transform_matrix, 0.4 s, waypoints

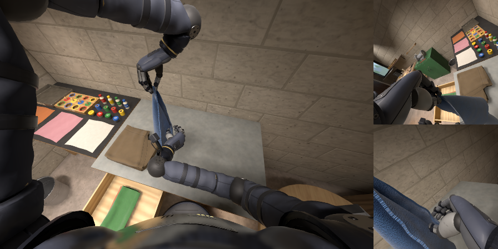R 483 72 1118, 84 33 -42, 37 -93 0, 15, tips 15 32 125, 21 62 126, 4 62 125, -13 62 122, -28 63 109. L 507 127 1348, -16 12 -98, 12 -98 -14, 0, tips 13 -37 125, 21 -50 126, 3 -51 126, -13 -47 121, -28 -49 109. Base. Head 0 53. Camera 125 0 1626, 61 0 -80, 0 -100 0
right matrix: 0.392 0.369 0.843 0.483 0.159 -0.929 0.333 0.072 0.906 0.004 -0.423 1.118; gripper: 0.015; thumb: 0.015 0.032 0.125; index: 0.021 0.062 0.126; middle: 0.004 0.062 0.125; ring: -0.013 0.062 0.122; little: -0.028 0.063 0.109
left matrix: 0.981 0.116 -0.157 0.507 0.136 -0.983 0.120 0.127 -0.140 -0.139 -0.980 1.348; gripper: 0.000; thumb: 0.013 -0.037 0.125; index: 0.021 -0.050 0.126; middle: 0.003 -0.051 0.126; ring: -0.013 -0.047 0.121; little: -0.028 -0.049 0.109
base: 0.000 0.000 0.000
head: 0.000 0.919

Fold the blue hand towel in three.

right matrix: 0.392 0.369 0.843 0.482 0.159 -0.929 0.333 0.072 0.906 0.004 -0.423 1.118; gripper: 0.000; thumb: 0.015 0.041 0.125; index: 0.021 0.053 0.126; middle: 0.004 0.053 0.126; ring: -0.013 0.054 0.122; little: -0.027 0.055 0.109
left matrix: 0.981 0.116 -0.157 0.507 0.136 -0.983 0.120 0.126 -0.140 -0.139 -0.980 1.348; thumb: 0.020 -0.075 0.107; index: 0.019 -0.028 0.115; middle: 0.005 -0.040 0.120; ring: -0.012 -0.047 0.122
head: -0.001 0.919
